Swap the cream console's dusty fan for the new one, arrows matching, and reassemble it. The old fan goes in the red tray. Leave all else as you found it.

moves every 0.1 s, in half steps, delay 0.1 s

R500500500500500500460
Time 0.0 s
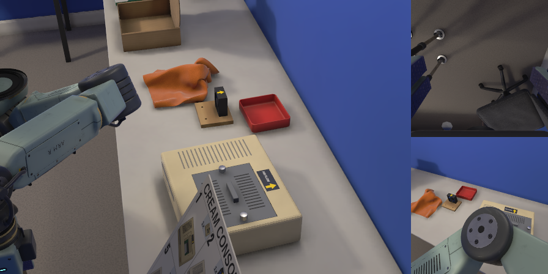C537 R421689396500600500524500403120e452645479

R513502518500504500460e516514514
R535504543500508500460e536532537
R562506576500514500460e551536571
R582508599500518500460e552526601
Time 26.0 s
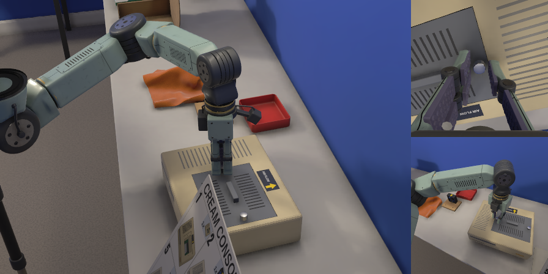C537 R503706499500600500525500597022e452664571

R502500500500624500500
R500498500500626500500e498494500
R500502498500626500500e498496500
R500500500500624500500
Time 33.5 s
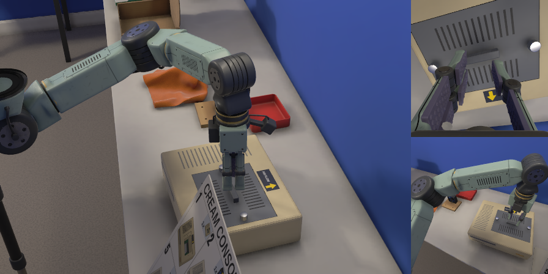C537 R509699479500600500509500600031e462661552

R515500451500620498500
R515500451500622498500
R513500454500620500500
R512502460500600500500e510500460
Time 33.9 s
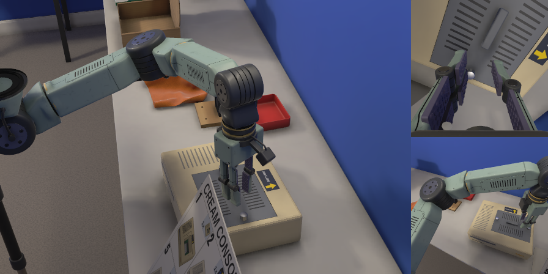C537 R512699467500600500588500548031e467662539

R509502468500576498500e502486473
R506498483500542498500e498486486
R501498494498516500500
hold
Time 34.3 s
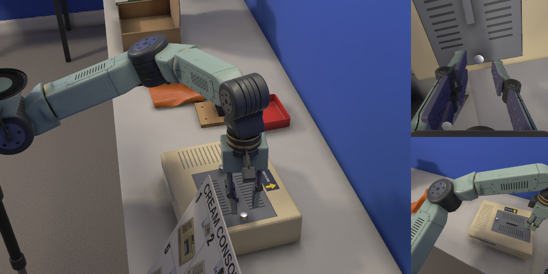C537 R514699461500600501600500504031e467660535

hold
R498520500
R498538502
R500546502502502500500
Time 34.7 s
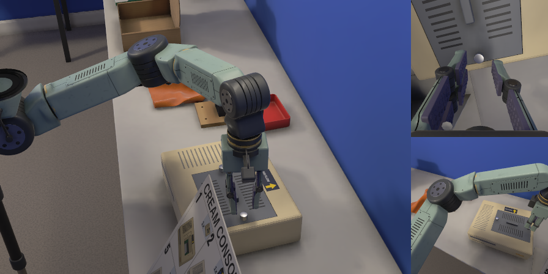C537 R513701462500600500600500504032e467662537

R500536500
R498522498500502500500
hold
hold
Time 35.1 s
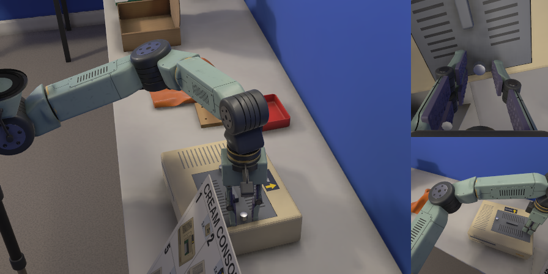C537 R513708462500600500600500502031e468664537

R500500500500500500476
hold
hold
hold
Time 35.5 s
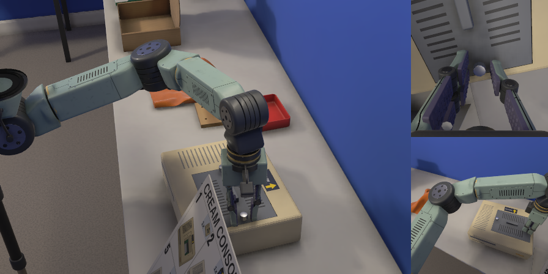C537 R513708462500600500600500502020e468664537

hold
hold
hold
hold
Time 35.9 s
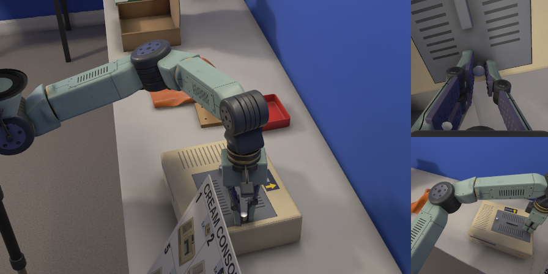C537 R514708462500600500600500502013e468664538

hold
hold
R500498500500452500500
R500498500500404500500
R500496500500384500500
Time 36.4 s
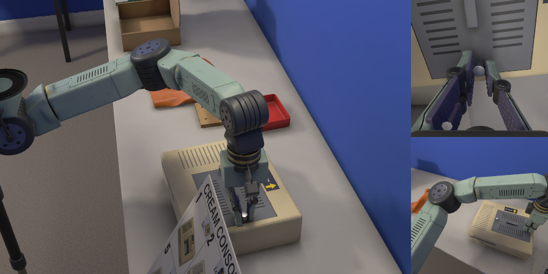C537 R514708462500600500594500535013e467663538

R500496500500384500500
R500496500500382500500
R500496500500378500500
R500496500500382498500
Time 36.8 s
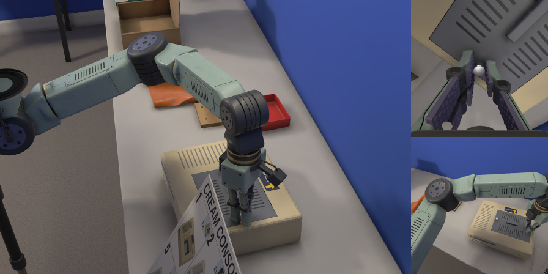C537 R513708462499600500536500593013e466659537

R500496500500382498500
R500496502500380500500
R500496502500378500500
R500496502500380500500e496488499
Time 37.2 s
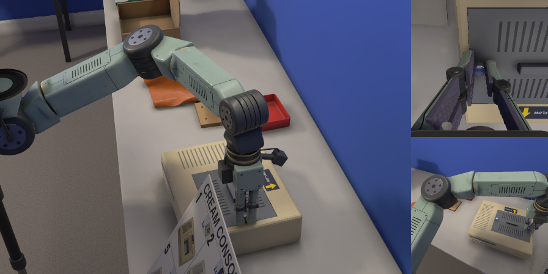C537 R513708462500600500454500589013e464654537

R500496500502380500500e502502498
R500496500502380500500
R500494502500386500500
R500494502500428500500
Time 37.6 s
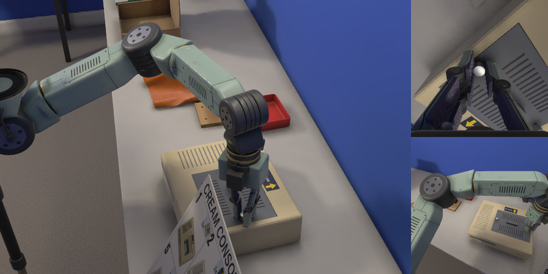C537 R513708461500600500403500525013e464653537

R498494502502472500500
hold
hold
R498496502500502500510
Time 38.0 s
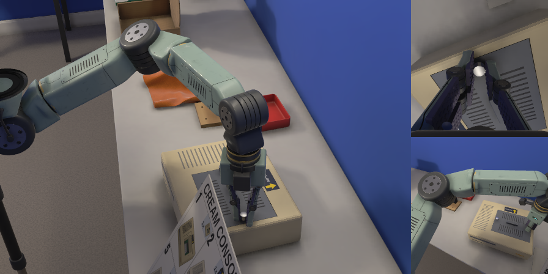C537 R513708461500600500401500512013e463652537

R498496502500512500509
R500496502500552500500
R500498500502592500500
R500502500502614500500
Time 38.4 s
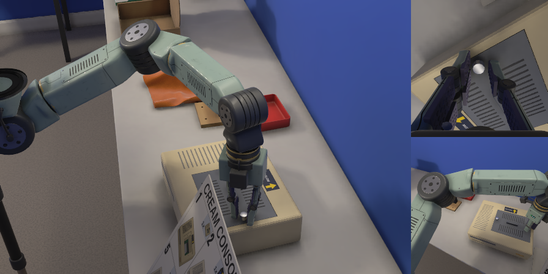C537 R513707462500600500410500544022e464654537

R500502500500620500500
R500502502500620500500
R500502500500618500500
R500500500500618500500
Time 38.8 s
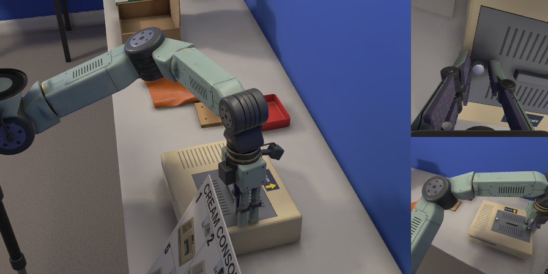C537 R513707462500600500474500597022e466658538

R500500500500616500500
R500502500500618500500
R500502500500620500500
R502500498500620500500
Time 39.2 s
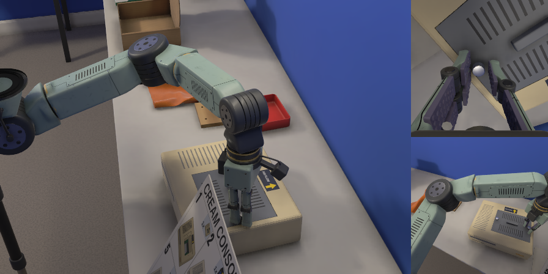C537 R513707462500600500555500584022e467662538

R500500500500618500500e508522497
R500502500500618500500
R500502500500610500485
R500500498500574498500
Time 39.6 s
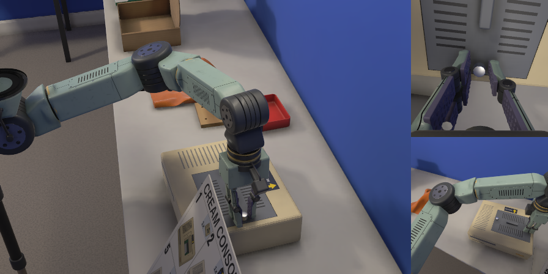C537 R513708462500600500598500517022e468666538

R500500498500526500500
R500500500500460500500
R500498500500410500500
R500498500500384500500
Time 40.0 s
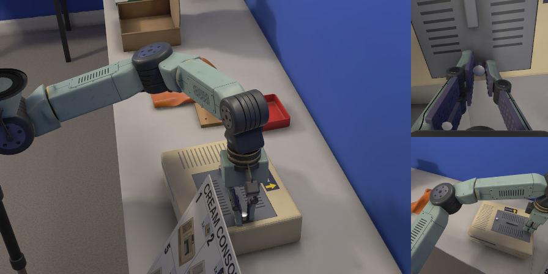C537 R514708462500600500594500534014e468665538

R500498500500382500500
R500498500500382500500
R500498500500378500500
R500496500500378500500
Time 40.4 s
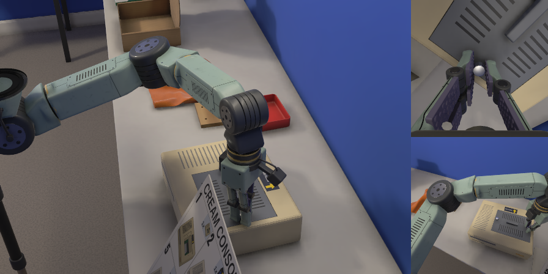C537 R513708462500600500536500593013e467661538

R500496500500382500500e496486499
R500496500500378500500
R500496500500382500500
R500496500500380500500
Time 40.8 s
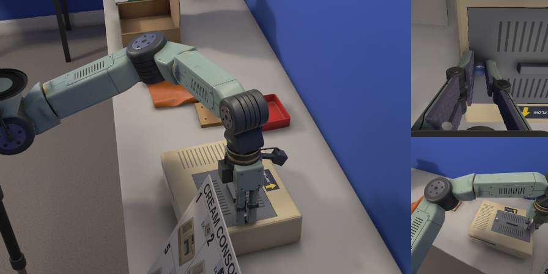C537 R513708462500600500455500589013e466658538

R500496500500378500500
R500496500500382500500
R500496500502388500500
R500496502502426500500
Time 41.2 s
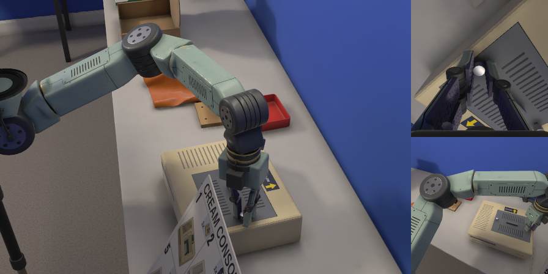C537 R513708462500600500404500526013e464653537

R500496502500470500500
hold
hold
R500496502502502500510
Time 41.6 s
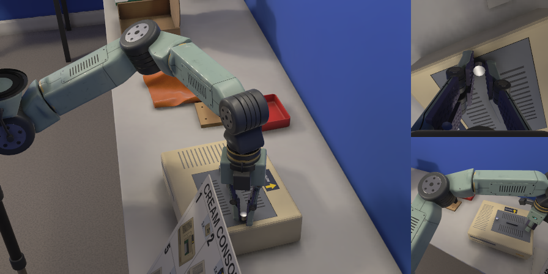C537 R513707462500600500401500513013e464652537

R500496502502510500509
R500496502500550500500
R498502500500592500500
R500504500500614500500
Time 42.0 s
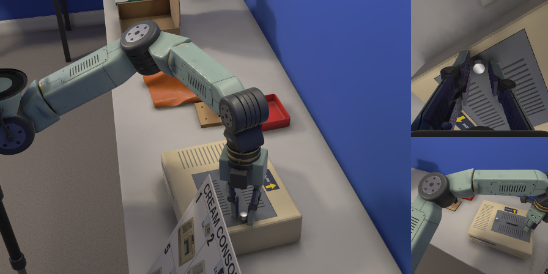C537 R513707462500600500411500545023e464654537

R500502500500618500500
R500500500500618500500
R500500500500620500500
R500500500500616500500
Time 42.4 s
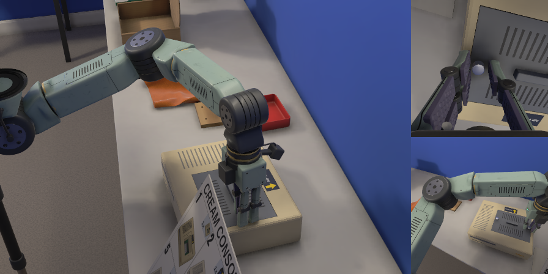C537 R513707462500600500473500596023e466658538

R500502500500618500500
R500502500500620500500
R500502498500618500500
R500500498500616500500
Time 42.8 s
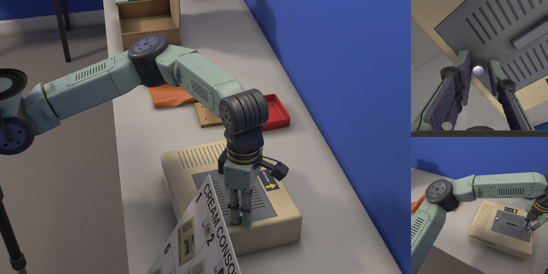C537 R513707462500600500555500583023e467662538

R500502500500616500500
R502500500500618500500
R500500500500612500485e506522499
R500500500500574500500
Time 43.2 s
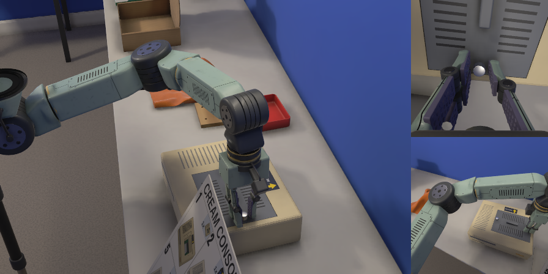C537 R513707462500600500599500516022e468666538

R500500498500524500500
R500500500500460500500
R500498500500410500500
R500498500500384500500
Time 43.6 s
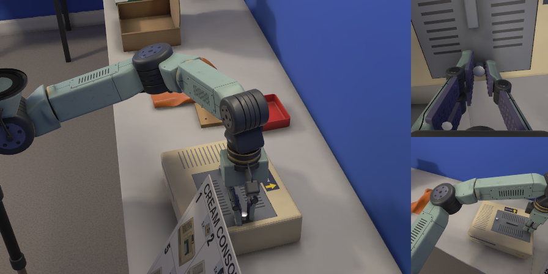C537 R514707462500600500597500523014e468666538

R500498500500378500500
R500498500500380500500
R500498500500382500500
R500498500500380500500
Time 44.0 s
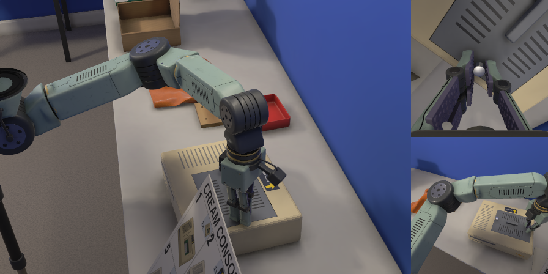C537 R513707462500600500537500593014e467662538

R500496500500380500500
R500496500500380500500
R500496502502380500500
R500496502502378500500
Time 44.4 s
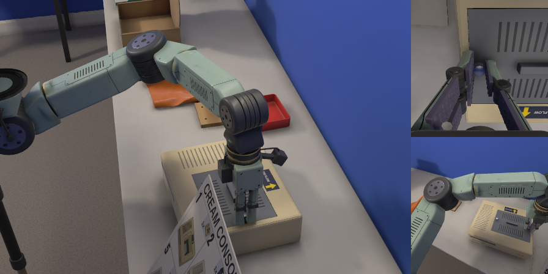C537 R513707462500600500454500589014e465658538

R500496502502380500500e493482497
R500496502500378500500
R500496502500388500500
R500496502502428500500
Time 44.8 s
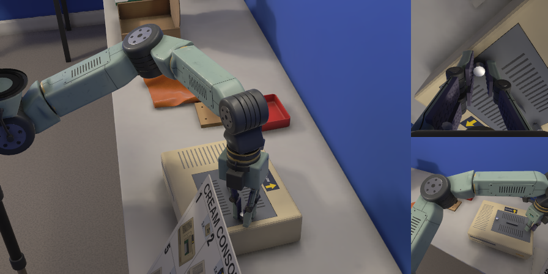C537 R513707461500600499403500525014e464654537

R500496502502472500500
hold
hold
R499496504500502500510
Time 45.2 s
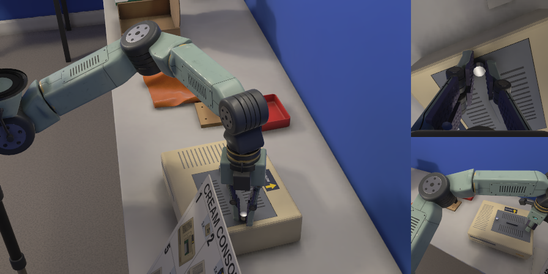C537 R513707461500600500401500513014e464653537

R499496504500512500509
R498496502502550500500
R500500498502592500500
R500502498500614500500
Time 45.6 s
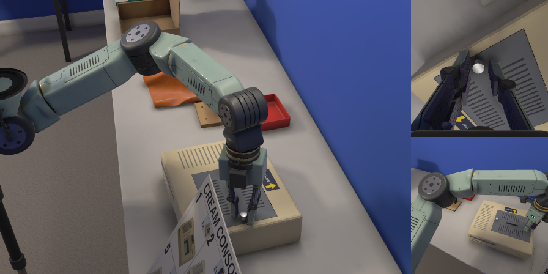C537 R513707462500600500410500544023e464654537

R500502502500618500500
R500502502500620500500
R502502500500618500500
R502502500500620500500
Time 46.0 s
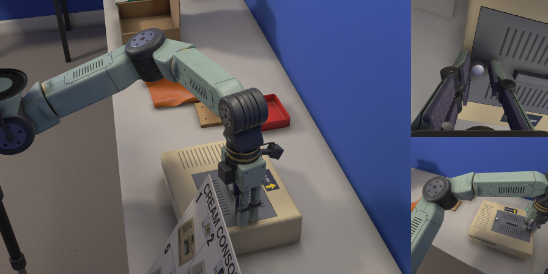C537 R513707462500600500474500597023e466659538

R500500500500618500500
R500500500500620500500
R500502500500620500500
R500502500500618500500
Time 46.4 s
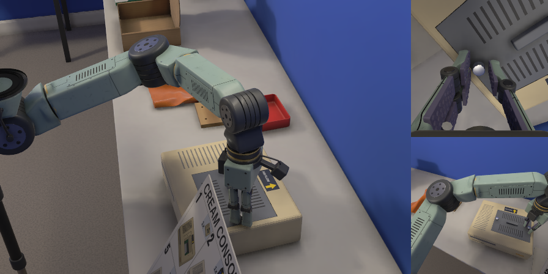C537 R513707462500600500554500584023e467663538

R500502500500620500500
R502500498500620500500
R500502500500612500485
R500500500500572500500
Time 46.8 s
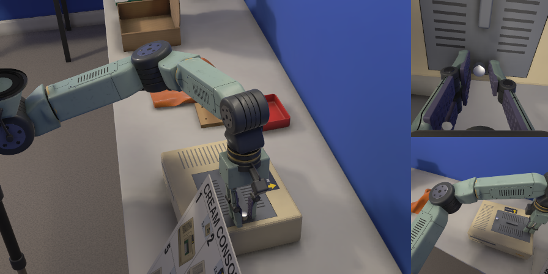C537 R514708462500600500599500517022e468666537

R500498500500524500500
R500498498500460500500
R500498500500410498500e498494502
R500496500500384498500
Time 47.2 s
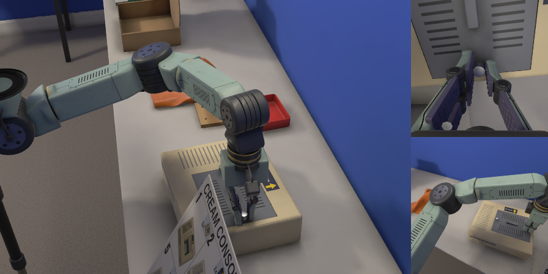C537 R513708462500600500594500533014e468665538

R500496500500378500500
R500496500500380500500
R500496500500380500500
R502496500500382500500
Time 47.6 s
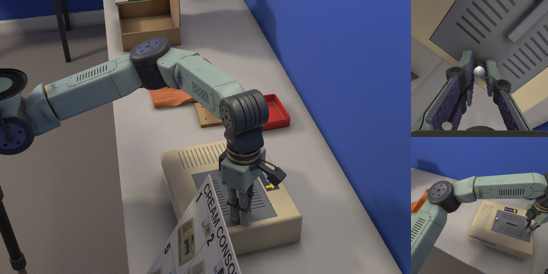C537 R513708462500600500537500593014e467662538

R502496500500380500500
R502496502502380498500
R500496502502382498500
R500496502502380500500
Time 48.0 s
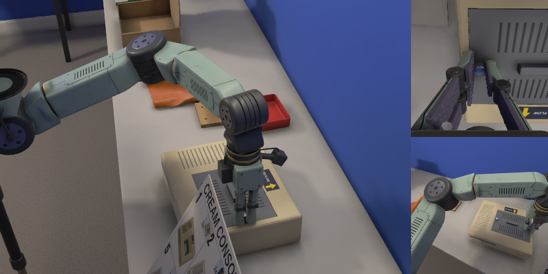C537 R513708462500600500464500593014e466659538

R500496502500378500500
R500494502500382500500e493480497
R500494502502388500500
R500494502502426500500
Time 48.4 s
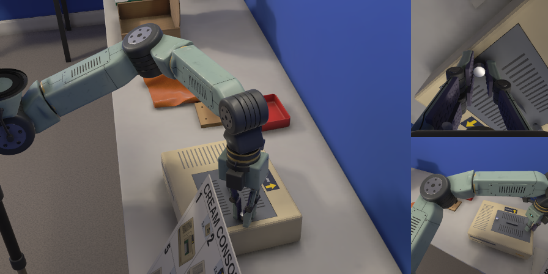C537 R513707461500600500403500526014e464654537

hold
hold
hold
R499494504500502500510
R499494504500512500509
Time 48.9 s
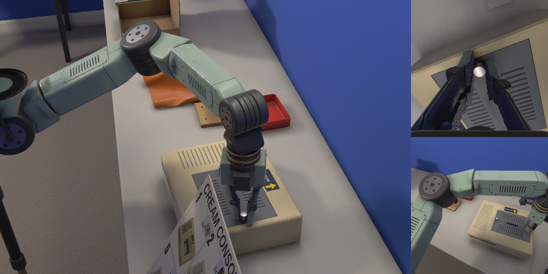C537 R513707461500600500401500513014e464653537

R499494504500550500500
R500498500502592500500
R502504500502616500500
R500504500500620500500
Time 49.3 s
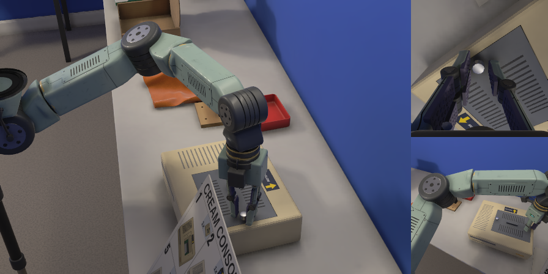C537 R513707462500600500416500554023e465656537

R500502502500616500500
R500500502500618500500
R500500500500618500500
R500502500500616500500
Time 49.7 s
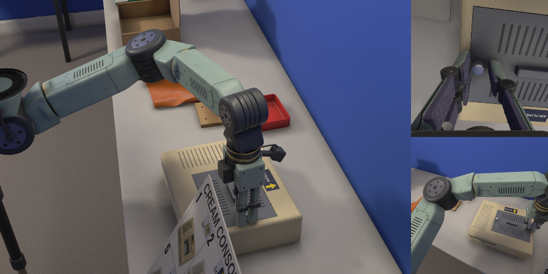C537 R513707462500600500484500599023e466660538

R500502500500618500500
R502500498500620500500
R500500498500618500500
R500502500500618500500
